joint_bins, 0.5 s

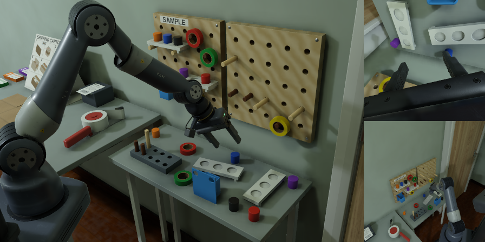R joints 54 46 85 -22 21 -22, 375 -492 157, 17 -48 -86, 27 87 -42, 72. Torso joints 501. Camera -618 -588 793, 85 20 -48, 19 -98 -8

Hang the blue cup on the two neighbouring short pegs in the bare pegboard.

126 147 93 142 215 124 167 128
